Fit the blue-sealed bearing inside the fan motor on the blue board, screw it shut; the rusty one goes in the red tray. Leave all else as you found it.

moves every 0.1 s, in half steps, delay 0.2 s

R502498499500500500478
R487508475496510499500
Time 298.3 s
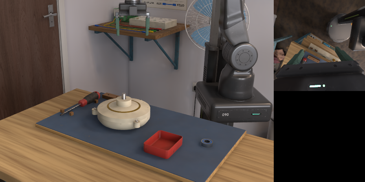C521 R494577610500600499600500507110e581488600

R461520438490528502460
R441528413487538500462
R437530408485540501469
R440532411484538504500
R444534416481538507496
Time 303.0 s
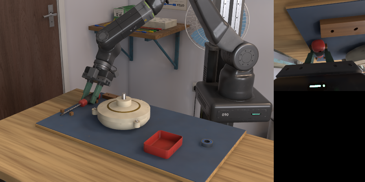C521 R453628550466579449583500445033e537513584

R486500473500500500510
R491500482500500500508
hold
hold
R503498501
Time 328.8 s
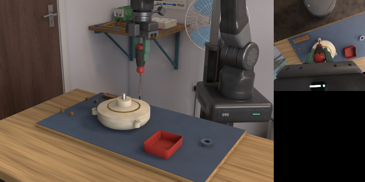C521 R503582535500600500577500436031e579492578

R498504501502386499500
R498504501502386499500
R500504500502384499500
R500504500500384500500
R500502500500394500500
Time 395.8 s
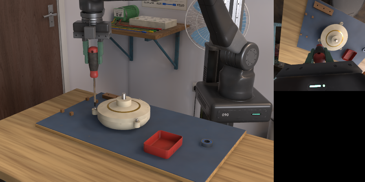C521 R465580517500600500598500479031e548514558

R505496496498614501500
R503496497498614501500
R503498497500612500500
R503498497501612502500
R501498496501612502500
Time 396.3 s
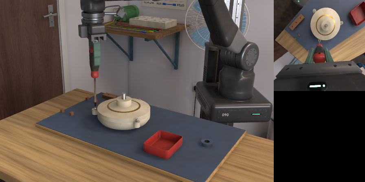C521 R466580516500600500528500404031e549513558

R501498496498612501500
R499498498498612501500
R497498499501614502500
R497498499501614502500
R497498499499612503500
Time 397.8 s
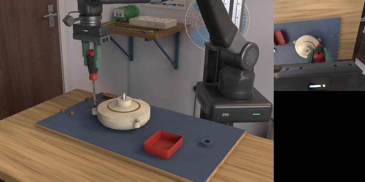C521 R464582514500600500416500554031e547515556

R504502501500452500500
R506502500500408500500
R506502500502390499500
R507502502501386497500
R508502504499386498500
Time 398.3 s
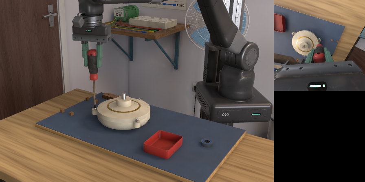C521 R465582514499600500401500512031e548515556

R508502505500386500500
R508502504502384499500
R506502504501384497500
R505502507501386497500
R505502509502386499500
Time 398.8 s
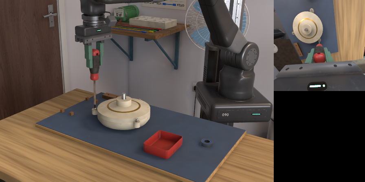C521 R466582514499600500442499419031e549514557

R503502509502386499500
R501502508502386499500
R501502508504384499500
R500502506504384499500
R498502507502386499500
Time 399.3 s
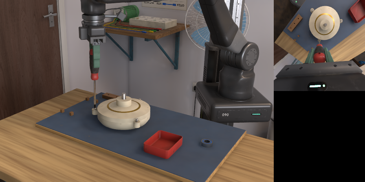C521 R466582516500600499543499410031e549513558

R498502507502386499500
R498502505502386499500
R497502503503386501500
R497502503503386501500
R496502501503386501500
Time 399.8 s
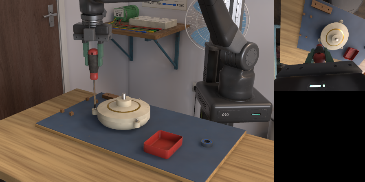C521 R465582517500600499599500484031e548513558

R496502499502384499500
R497502499503392501500
R500494500503434501500
R501486502501484502500
R502484506501542502500
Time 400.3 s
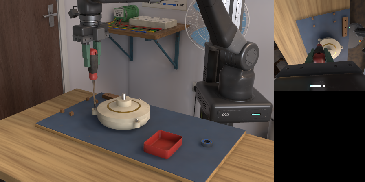C521 R464582516500600500558500581031e547515557

R506490506501588502500
R508498504500608500500
R508498504500612500500
R508498504500612500500
R507498502500612500500
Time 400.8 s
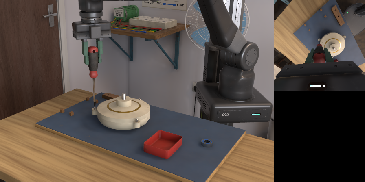C521 R464580517500600500591500542031e548514558

R507498502500614500500
R508498499500614500500
R508498497499612503500
R506498498499612503500
R503496497500612500500
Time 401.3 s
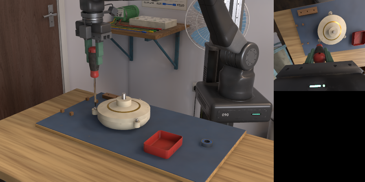C521 R466580516501600500574500432031e548513558

R503496497500612500500
R502498495500614500500
R503498497499614503500
R501498496499612503500
R499498496498612501500
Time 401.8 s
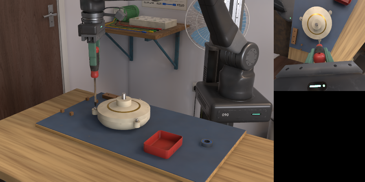C521 R466580515501600500476500403031e548514557

R497498499500612500500
R498498501500612500500
R497498499501614502500
R496498499501614502500
R496502501499612503500
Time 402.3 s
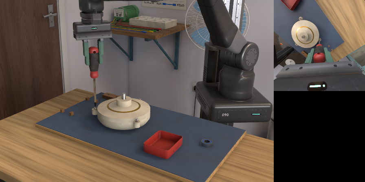C521 R466580514501600500407501464031e548514557

R498504505499604503500
R499506504500566500500
R501510502
hold
hold
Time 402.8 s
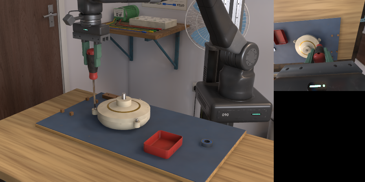C521 R464582514500600500416500554031e547515556

R504502501500452500500
R506502500500404500500
R507502502500388500500
R507502502500386500500
R508502504499386498500
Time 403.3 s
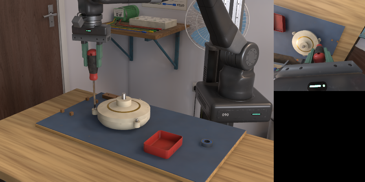C521 R465582514500600500401500512031e547515556

R508502504502386499500
R508502505502386499500
R506502506502384499500
R505502507501384497500
R503502508501386497500
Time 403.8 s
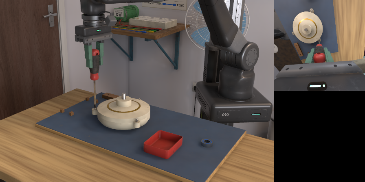C521 R466582515499600499441499419031e549514557

R503502508502386499500
R503502508502384499500
R501502508502384499500
R499502509502386499500
R498502507502386499500
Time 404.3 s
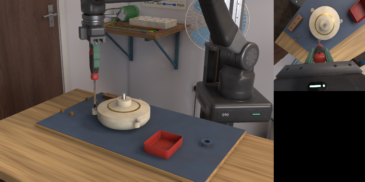C521 R466582516500600499544499410031e549513558

R498502505502386499500
R498502505503386501500
R497502503503384501500
R497502503503384501500
R496502501503386501500
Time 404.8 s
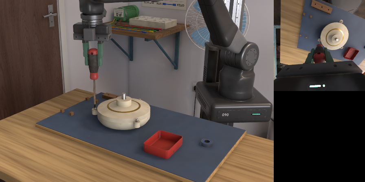C521 R465582517500600499600500495031e548513558

R496502501503386501500
R497502499503392501500
R498494501503432501500
R501486502503484501500
R504484505501542502500
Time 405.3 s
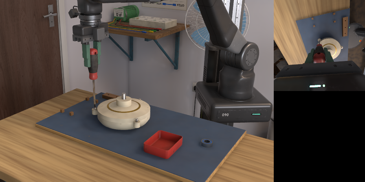C521 R464582516500600499558500581031e547515557

R506492504501588502500
R506498504500608500500
R508498504500612500500
R508496504500614500500
R507496502501614502500
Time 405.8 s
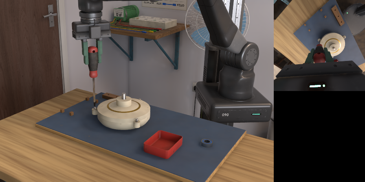C521 R464580517500600500595500532031e547514558

R507498502501612502500
R508498499498612501500
R508498497498612501500
R506498498500612500500
R505498496500612500500
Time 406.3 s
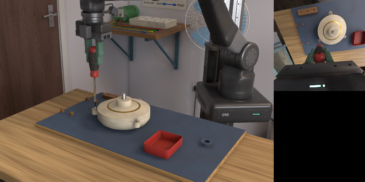C521 R466580516500600500574500432031e549513558

R503498497499614503500
R503498497499614503500
R501496497500612500500
R499498496500612500500
R499500496500612500500
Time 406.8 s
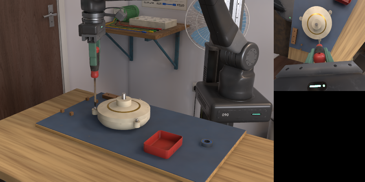C521 R466580515500600500476500403031e549513557

R499498496499612503500
R497496499499614503500
R498498501498614501500
R496500501500612500500
R496500501501612502500
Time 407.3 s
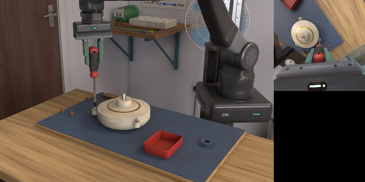C521 R465580514500600500403500475031e548514557

R497504503501604502500
R499508504500566500500
R501510504500524500500
R503506501
hold
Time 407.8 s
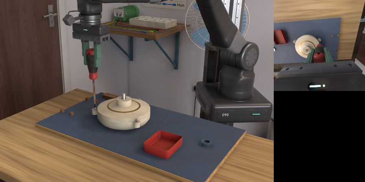C521 R464582514500600500416500554031e547515556

hold
R503502501500452500500
R506502500500404500500
R507502502500386500500
R507502502500386500500
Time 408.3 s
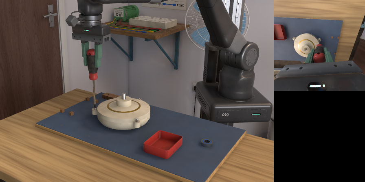C521 R464582514500600500406500533031e547515556

R507502502502386499500
R508502504502384499500
R506502506501384497500
R506502506501386497500
R505502507502386499500
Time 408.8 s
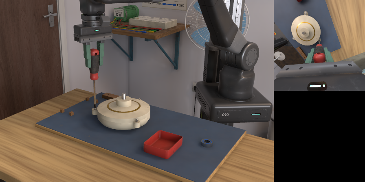C521 R466582514500600500426499433031e548514557

R505502509502384499500
R503502509502384499500
R501502508502386499500
R501502508504386499500
R498502507504384499500
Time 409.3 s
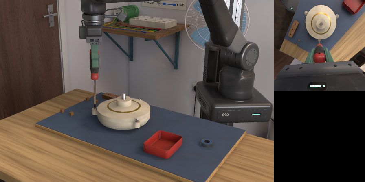C521 R466582516500600499523499403031e549513558

R498502507502384499500
R498502507502386499500
R498502505503386501500
R497502503503386501500
R497502503503384501500
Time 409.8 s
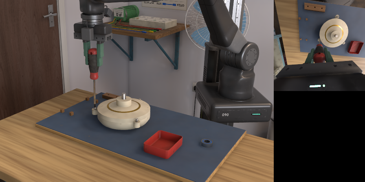C521 R465582517500600499596500474031e548513558

R496502501502384499500
R496502499503386501500
R497502499503394501500
R498494501503432501500
R501486502501482502500
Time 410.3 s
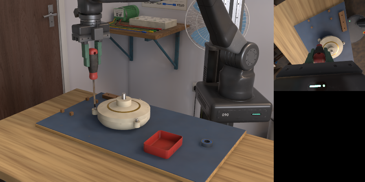C521 R464582516500600499570500571031e547515558

R504484505501542502500
R506492506501588502500
R506498504500608500500
R508498504500612500500
R508498504500614500500
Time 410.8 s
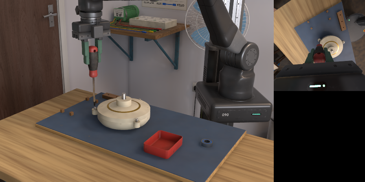C521 R464580517500600500586500552031e547514558

R507498502500614500500
R506498500500612500500
R508496499501612502500
R508496499501612502500
R506498498498612501500
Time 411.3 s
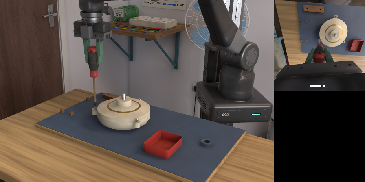C521 R466580517500600501586500449031e548514558

R503498497498612501500
R503498497500614500500
R502498495500614500500
R502498495499612503500
R501498496499612503500
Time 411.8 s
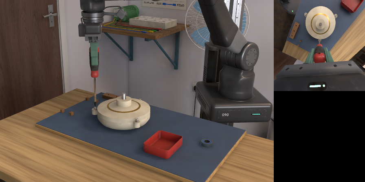C521 R466580516501600500508500400031e549513557

R499498498500612500500
R497498499500612500500
R497498499501614502500
R497498499499614503500
R496498501499612503500
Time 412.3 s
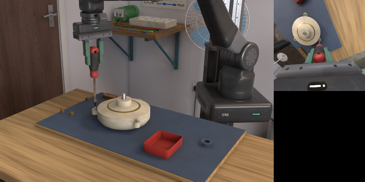C521 R466580514500600500411500455031e548514557

R497500503500612500500
R497504503500604500500
R499508503501566502500
R501510502
hold
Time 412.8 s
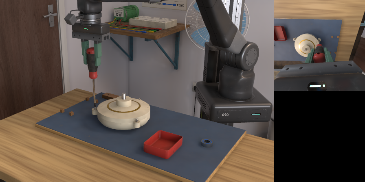C521 R464581514500600500411500545031e547515556

R501502502500500500500
hold
hold
R505502502500452500500
R507502502500404500500
